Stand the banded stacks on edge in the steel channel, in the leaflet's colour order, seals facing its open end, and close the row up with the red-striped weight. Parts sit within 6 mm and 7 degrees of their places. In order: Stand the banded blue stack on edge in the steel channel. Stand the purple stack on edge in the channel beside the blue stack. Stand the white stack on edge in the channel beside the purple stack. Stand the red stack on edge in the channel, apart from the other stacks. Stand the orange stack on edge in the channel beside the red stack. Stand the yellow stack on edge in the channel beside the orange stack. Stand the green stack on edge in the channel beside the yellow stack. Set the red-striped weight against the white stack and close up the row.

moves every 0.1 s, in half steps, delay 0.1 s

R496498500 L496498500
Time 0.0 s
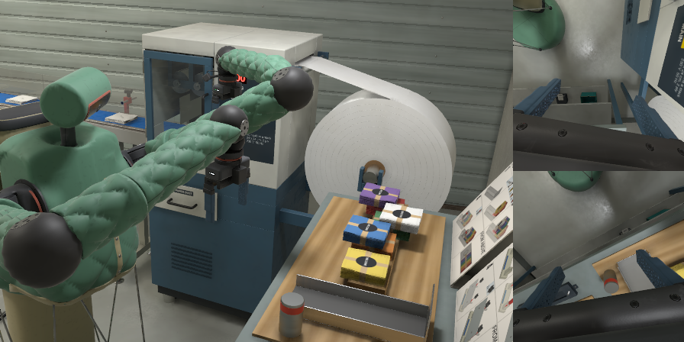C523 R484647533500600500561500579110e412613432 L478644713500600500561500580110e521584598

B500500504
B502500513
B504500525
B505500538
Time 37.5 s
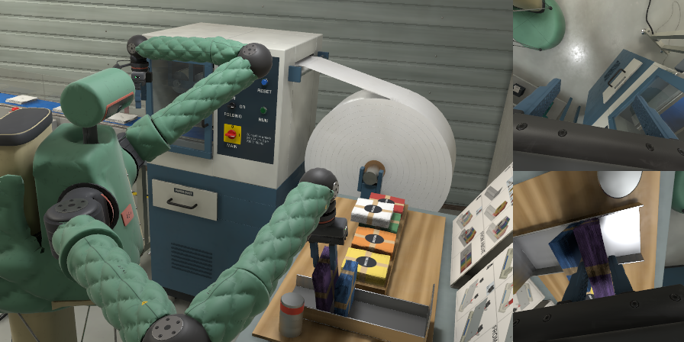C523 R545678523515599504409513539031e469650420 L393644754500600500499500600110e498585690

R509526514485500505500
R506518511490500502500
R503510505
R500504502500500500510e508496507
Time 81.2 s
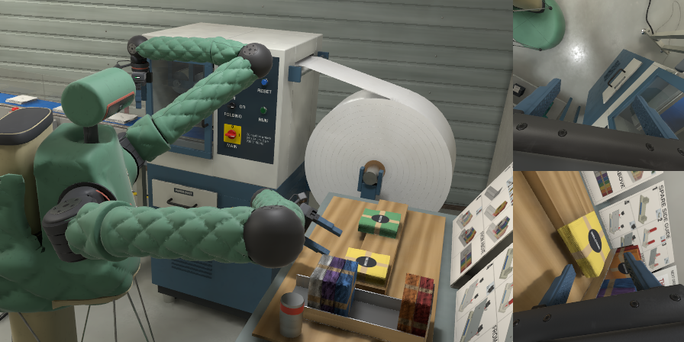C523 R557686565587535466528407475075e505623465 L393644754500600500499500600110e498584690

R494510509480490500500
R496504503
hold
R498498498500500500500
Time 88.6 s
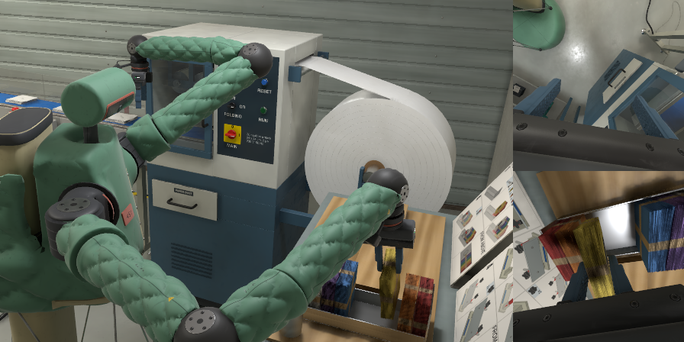C523 R579669510518598509409513539031e478652426 L393644754500600500499500600110e498584690

R496502503500500500500
R496508503
R496516503
R496520499
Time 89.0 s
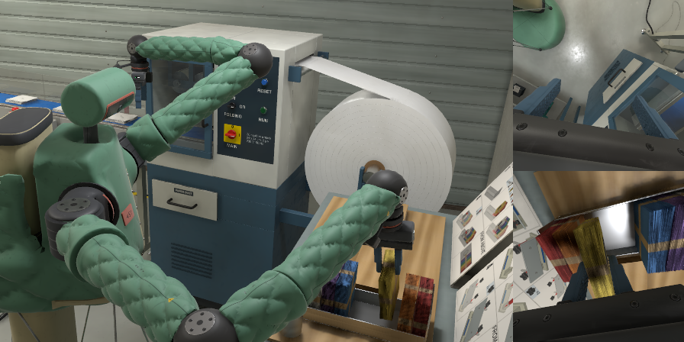C523 R579671511518598509409513539031e478653426 L393644754500600500499500600110e498584690

R494518493498500500500
R494514489496500501500
R497514495495500503500
R501516504491500504500
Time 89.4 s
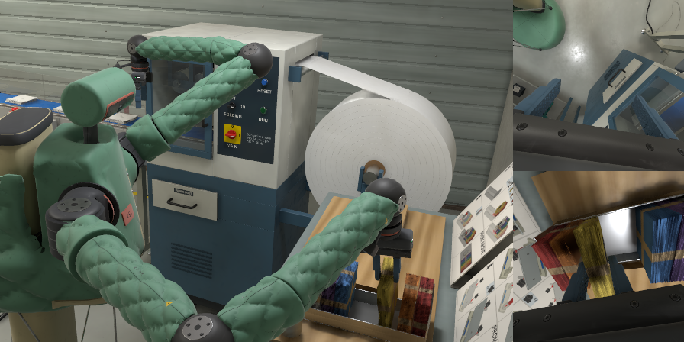C523 R578675509517598508409513539031e476654425 L393644754500600500499500600110e498584690

R509522512485500505500
R512526516481500506500
R511524514485500505500e536496533
R508518511490500502500e523500522
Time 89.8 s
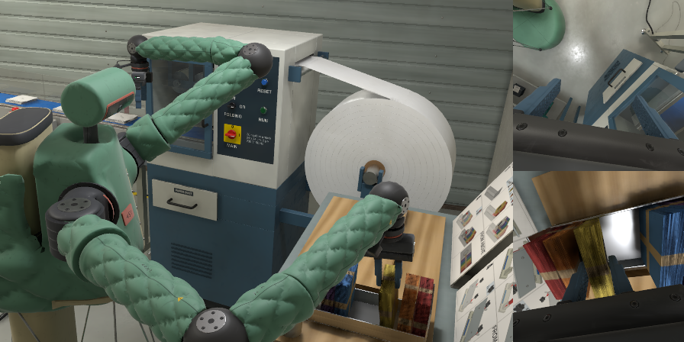C523 R581682511512599497408513537031e483654430 L393644754500600500499500600110e498584690

R503508504e515500515
R498502502500500500510e513504512
R498500500502500500506
hold
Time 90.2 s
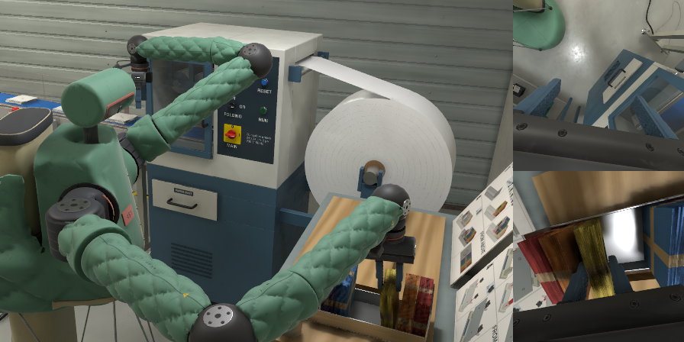C523 R581683512512599495408513537037e484654431 L393643754500600500499500600110e498584690

hold
hold
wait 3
R498496502
hold
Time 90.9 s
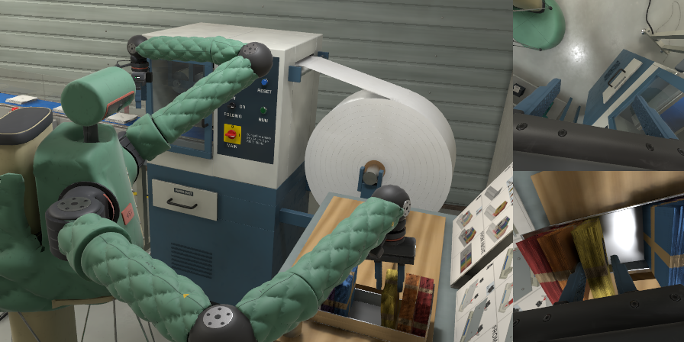C523 R582684512512599495408513537037e483654431 L393644754500600500499500600110e498584690

R496496503
hold
hold
R498496500
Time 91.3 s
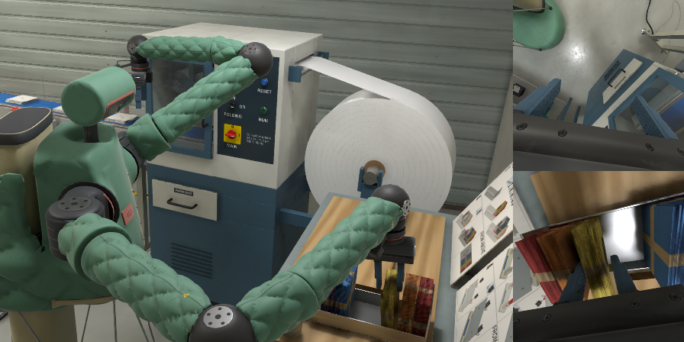C523 R581684512512599495408513537037e484654431 L393644754500600500499500600110e498584690

R498488500
R496474503
R493454506
R489434506498498500500
R485430526493484495538
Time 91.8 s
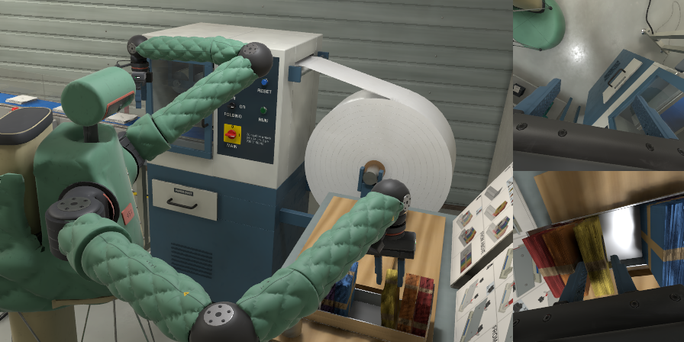C523 R581677513512599495408513537037e484651432 L393644754500600500499500600110e498584690

R481444557486460491500e527470531
R481462586481442486500e535474540
R482476600476432483500e540480547
R483484602472432483500e541480549
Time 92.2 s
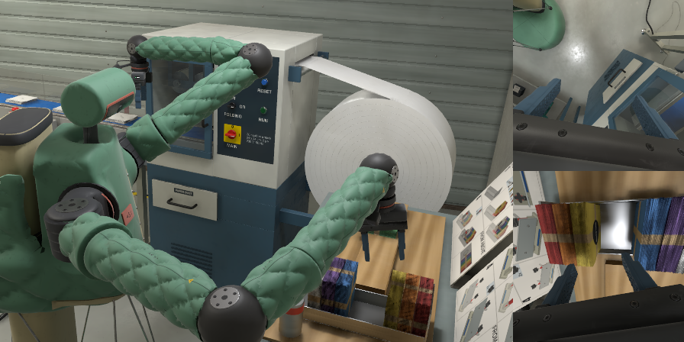C523 R578667526522597490403522505075e490645438 L393644754500600500499500600110e498584690

R483490602470432486500e542480553
R485492601467432487500e543478556
R487492601465432487500e544476562
R488496599461436488500e542472565
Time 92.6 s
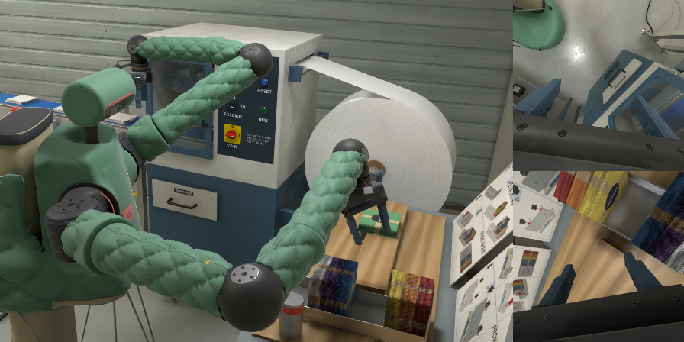C523 R576666545536592483413527458075e496641446 L393644754500600500499500600110e498584690

R488500599459436488500
R492504596455438489500
R492506598451438492500
R496510597449442492500
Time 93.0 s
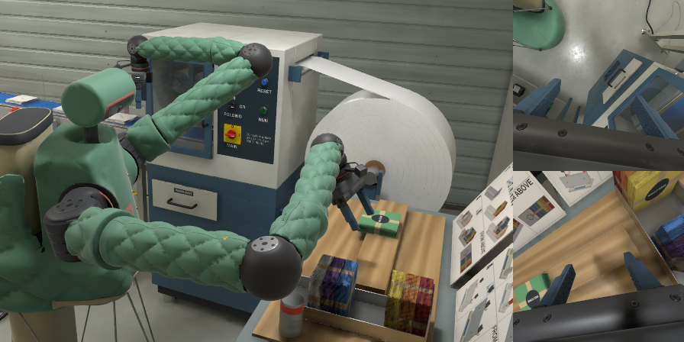C523 R575666565552582477444513418075e505634460 L393644754500600500499500600110e498584690

R497514593449446492500e535464591
R499518592445446493500
R501520592441448494500
R503524593440452496500
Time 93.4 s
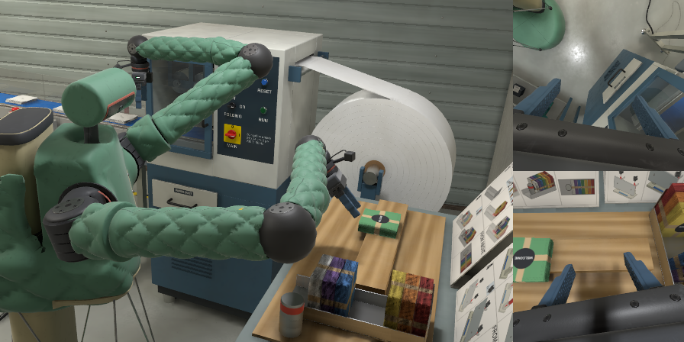C523 R575670588567568471486473405075e514623484 L393644754500600500499500600110e498584690

R505528591440454496500
R506532589438458497500
R509536590434460498500
R509534590432464498500e509468639
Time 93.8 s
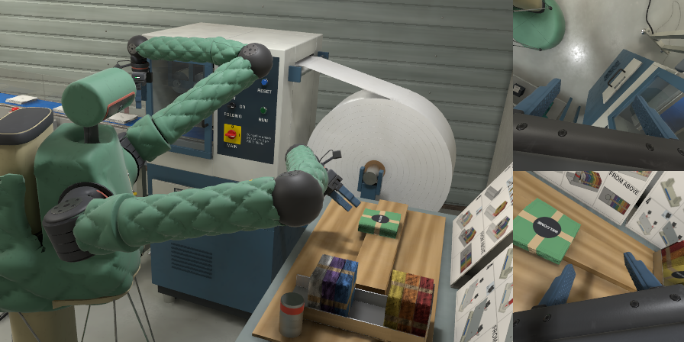C523 R577676605577555467511438422075e518618501 L393644754500600500499500600110e498584690

R508536588433466500500
R509534580436470499500
R508530568447476499500
R504520548461482500500
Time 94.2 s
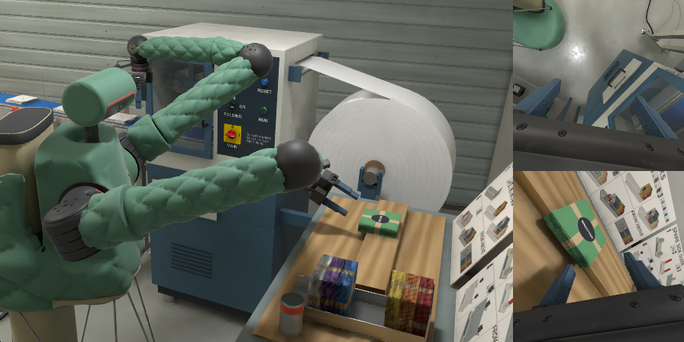C523 R580684624585538464526410465075e519611529 L393644754500600500499500600110e498584690

R500512531474488501500
R501504514486494501500
R499500506
hold
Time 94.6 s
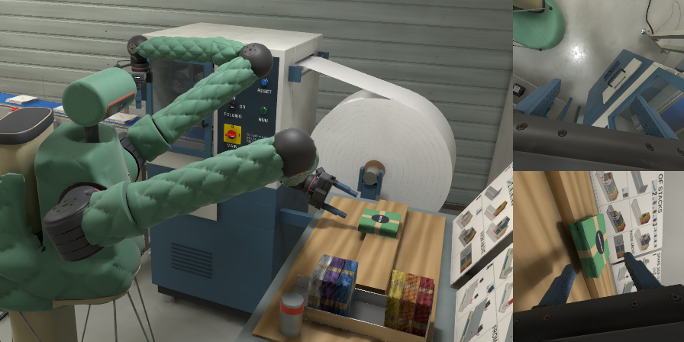C523 R582688632588531464529405488075e518610541 L393644754500600500499500600110e498584689

hold
hold
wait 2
R497498495
hold
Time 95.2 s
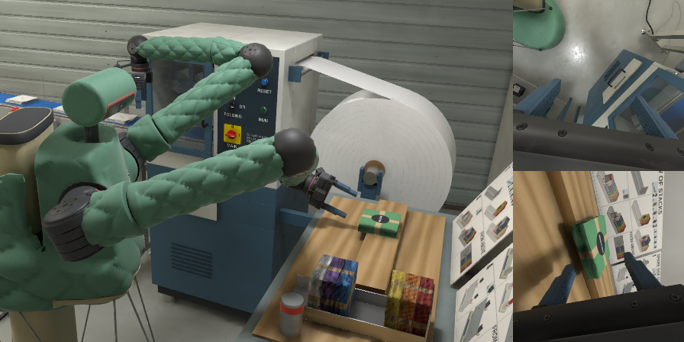C523 R582688632588531465529405488075e518610541 L393644754500600500499500600110e498584689

hold
hold
R509504494496500493500
R520514490495500487500
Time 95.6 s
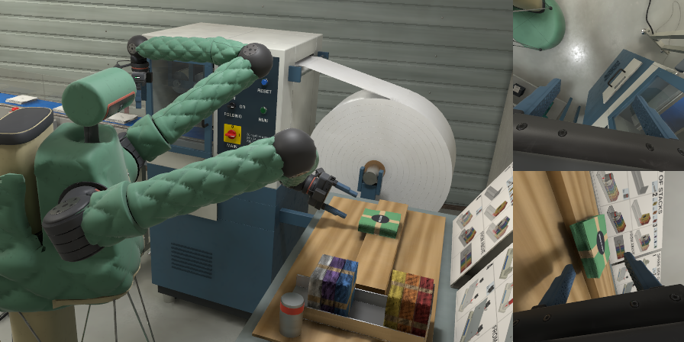C523 R582688632588531465529405488075e518610541 L393644754500600500499500600110e498584689

R532524485494500481500
R541524481493500477500
R543520481494500483500
R537510482496500491500
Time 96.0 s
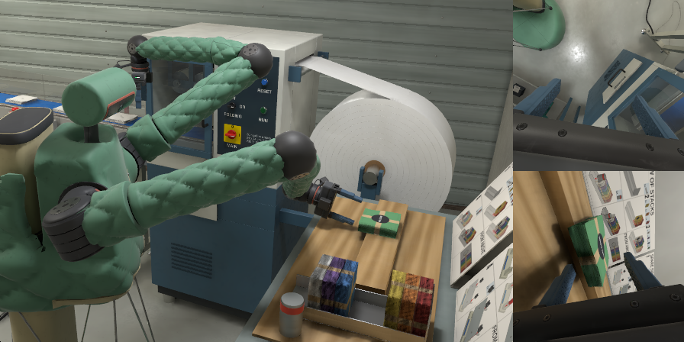C523 R588693629591518463517402493075e519613545 L393644754500600500499500600110e498584689

R531502483
R524498489500500500460
R513494493500500500460
R503494495500500500460
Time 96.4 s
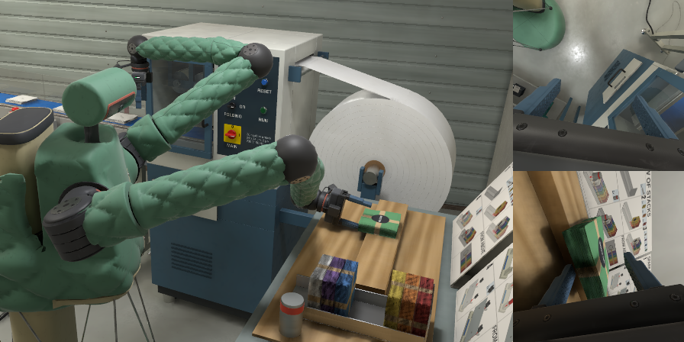C523 R595695626592514463513401495075e520615545 L393644754500600500499500600110e498584689

hold
R498496498
R498496498500500500460
R498496498500500500477
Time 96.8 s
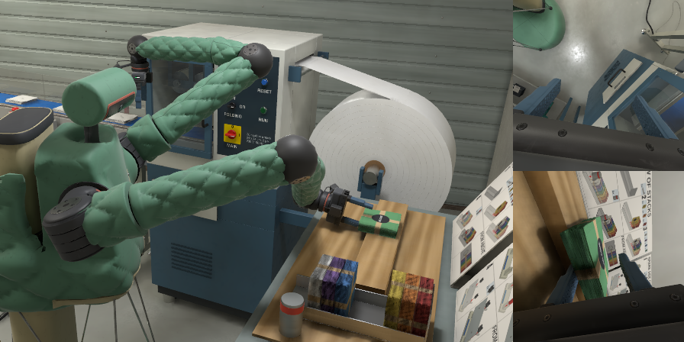C523 R596694626592514463513401495050e520615544 L393644754500600500499500600110e498584689

hold
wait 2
R496484499
R494466499
R490436500
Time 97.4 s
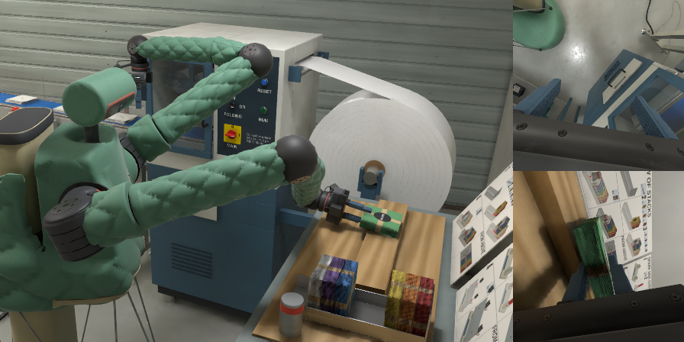C523 R596693626592514463513401495031e519613544 L393644754500600500499500600110e498584689

R488412501
R486396501502500500500
R485398495508502498500
R479408476526504499500
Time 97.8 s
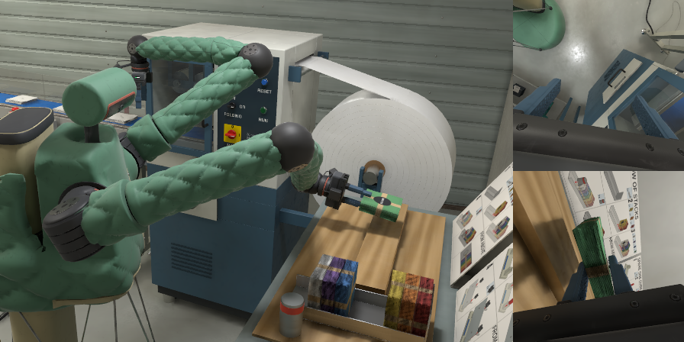C523 R594678627592515463514401494031e516605541 L393644754500600500499500600110e498584690

R474424452547508500500e497486419
R473444432564514503500e506508392
R472462426570516502500e509528388
R471470422574520503500
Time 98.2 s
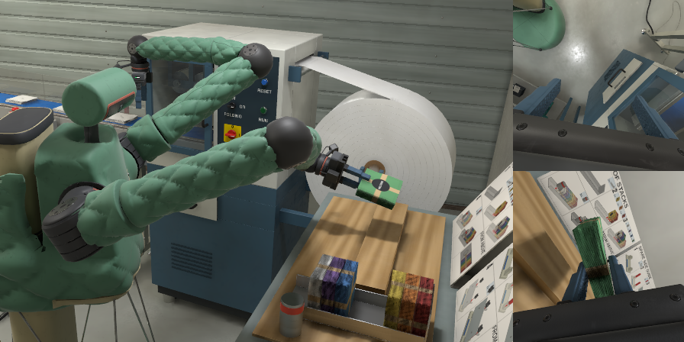C523 R589662619590526464512407465031e514599524 L393644754500600500499500600110e498584689

R470474425574522503500
R472472426572524503500
R474474426568528504500
R474476424567532506500
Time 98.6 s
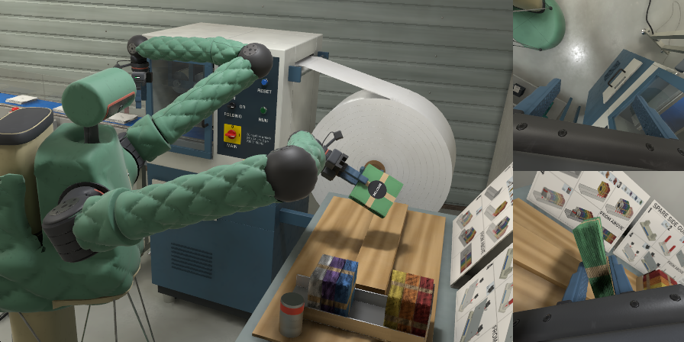C523 R583657604584544470504438421031e513607498 L393644754500600500499500600110e498584690

R476478423567534508500
R478478423565536509500e486550413
R479480421564540511500e482550416
R482482422560542512500e480548424
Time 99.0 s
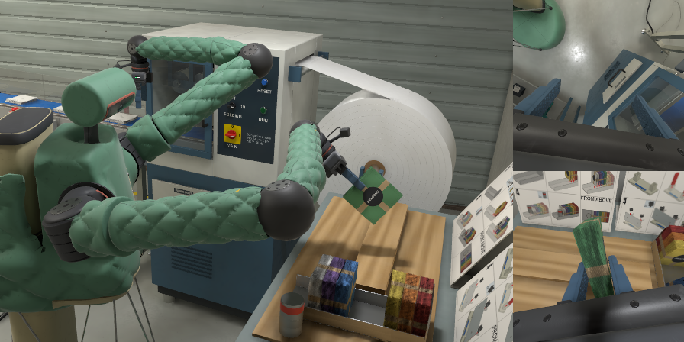C523 R577652588575562476484483403031e510618477 L393644754500600500499500600110e498584690

R484484422560546512500
R484486422556546513500
R485486419554548515500
R489488419551552518500
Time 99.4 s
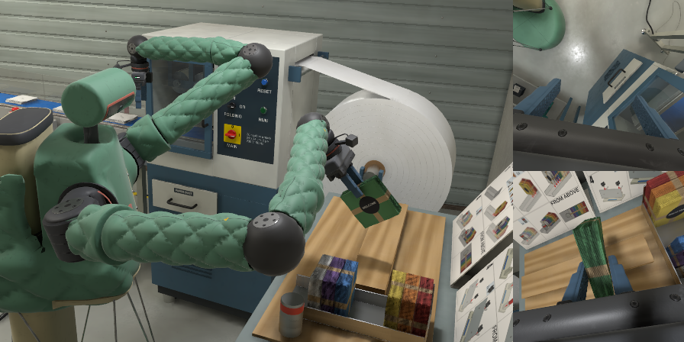C523 R573649572563576484453521414031e504627461 L393644754500600500499500600110e498584690

R491490418549554518500
R491492418545556519500e470534447
R493494418543558522500e469528449
R497494417539558522500
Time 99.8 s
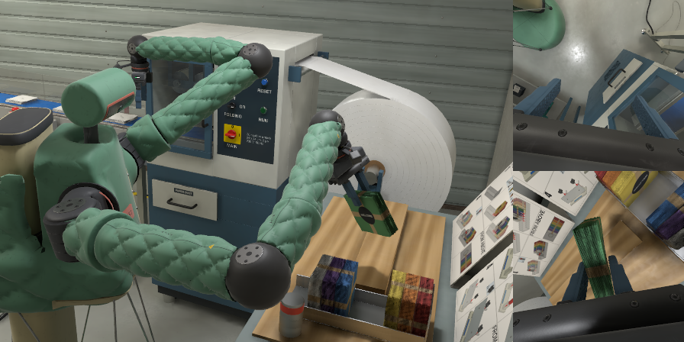C523 R571648555548587492422539450031e497635448 L393644754500600500499500600110e498584690

R498494413537560523500
R499498400536562525500
R503498387532560526500e456526448
R505500378528558527500e452524447
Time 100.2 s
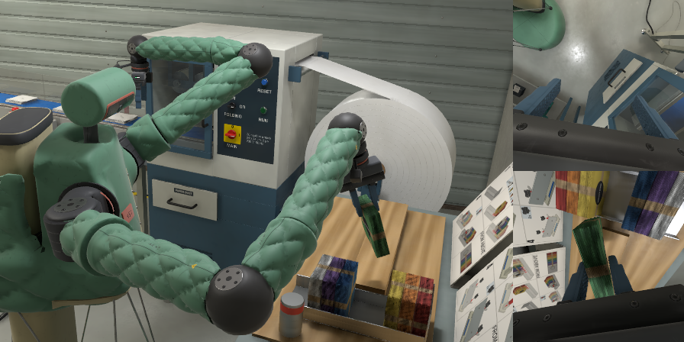C523 R571647534530595502405529506031e486642434 L393644754500600500499500600110e498584690

R506506384523552524500e458522456
R504538423513532516500e471528469
R502570463506516507500
R499584494
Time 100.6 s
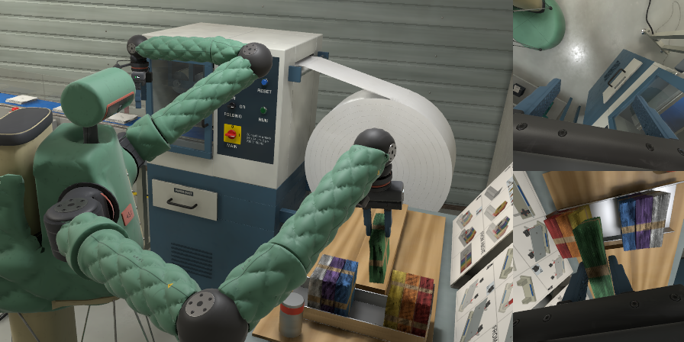C523 R571651514518598510408513537031e478645427 L393644753500600500499500600110e498584690

R498578500
R496556503
R496534503
hold
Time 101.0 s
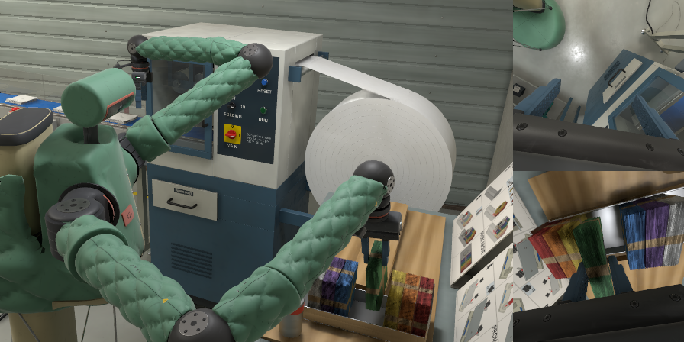C523 R572667513517598509409513539031e476652424 L393644754500600500499500600110e498585690

R498500502
hold
hold
hold
R496496501
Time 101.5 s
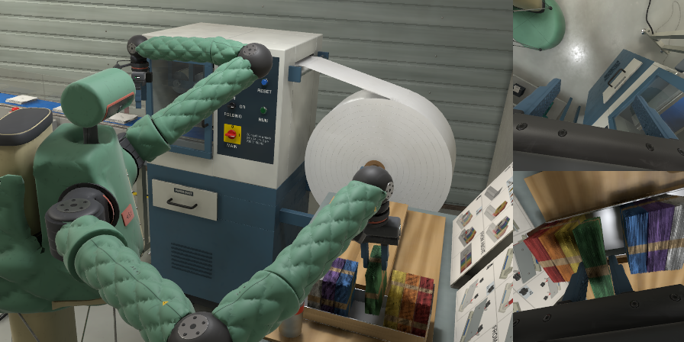C523 R572669513518598509409513539031e475653424 L393644754500600500499500600110e498585690

R496496503
hold
R497496505
hold
hold
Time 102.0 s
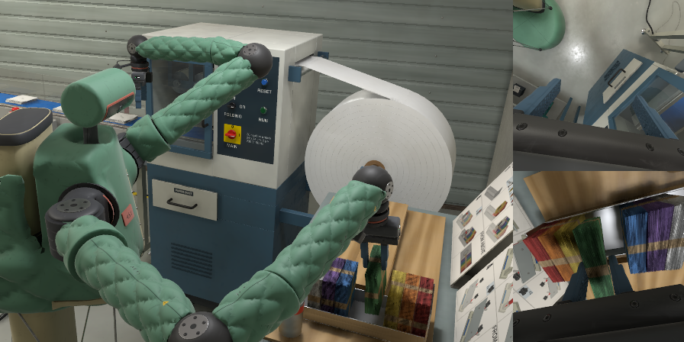C523 R571669513518598509409513539031e476653424 L393644754500600500499500600110e498585690

hold
R496502501
R496510501
R498518500
R498522498
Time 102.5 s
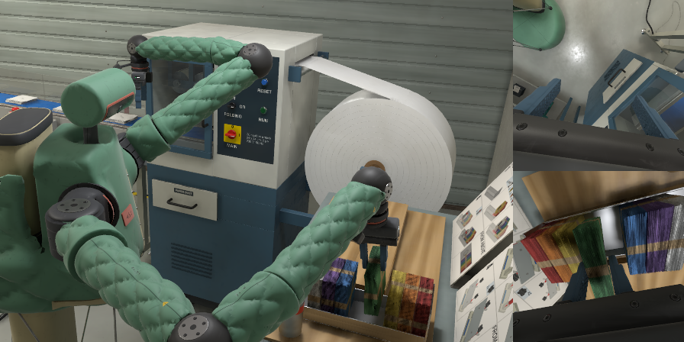C523 R571671514518598509409513539031e475654424 L393644754500600500499500600110e498585690

R496520493498500500500
R493514487496500501500e500502500
R496512493494500501500e508496507
R501514504491500504500
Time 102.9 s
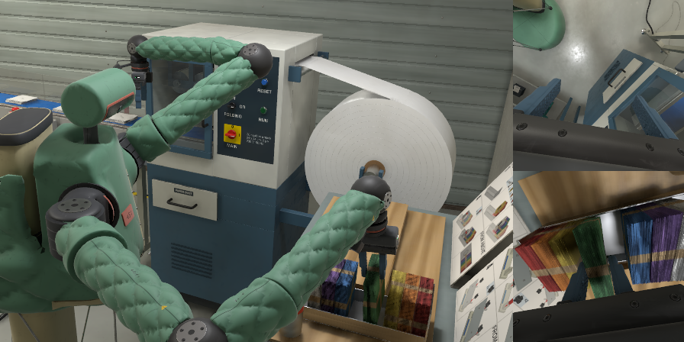C523 R571676512517598508409513539031e474655423 L393644754500600500499500600110e498584690

R507522513485500505500
R512526516481500506500
R511526514485500505500
R508520511491500504500
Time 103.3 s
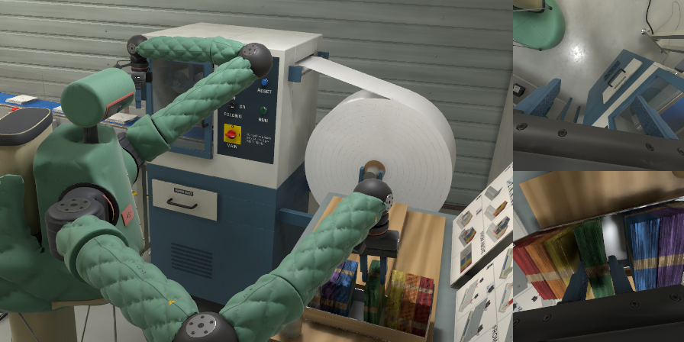C523 R573680514514599499408513537031e479655427 L393644754500600500499500600110e498585690

R503510505
R500504502500500500510
R498500500502500498506
hold
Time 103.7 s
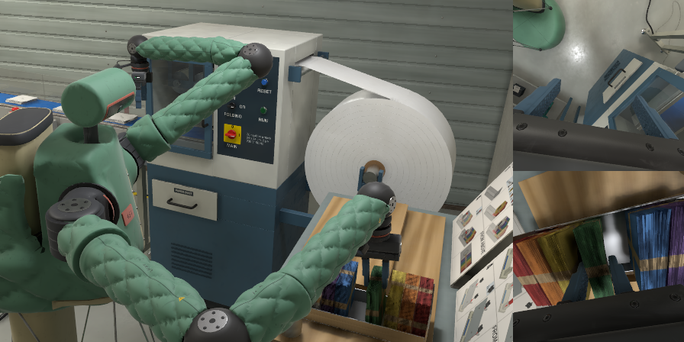C523 R574684515511599495408513537040e481655429 L393644754500600500499500600110e498584690

hold
hold
hold
R496480501
